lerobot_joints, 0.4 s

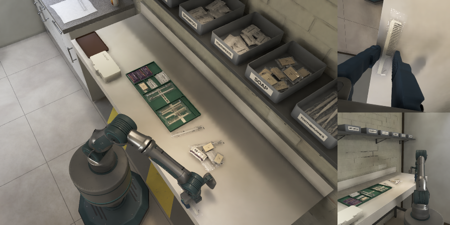R joints 64 26 90 6 61 22, 306 -512 12, 11 0 -99, 99 1 11, 32. Torso joints 18. Base. Camera -61 -843 1422, 32 49 -81, 84 -55 0
{"j1.pos": 64.1, "j2.pos": 25.9, "j3.pos": 90.5, "j4.pos": 6.5, "j5.pos": 60.8, "j6.pos": 22.2, "grip.pos": 36, "t1.pos": 18.0, "forward.pos": 0.0, "left.pos": 0.0, "turn_left.pos": 0.0}

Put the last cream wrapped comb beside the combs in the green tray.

{"j1.pos": 70.3, "j2.pos": 23.2, "j3.pos": 96.6, "j4.pos": 18.8, "j5.pos": 55.7, "j6.pos": 9.0, "grip.pos": 37, "t1.pos": 17.9, "forward.pos": 0.0, "left.pos": 0.0, "turn_left.pos": 0.0}
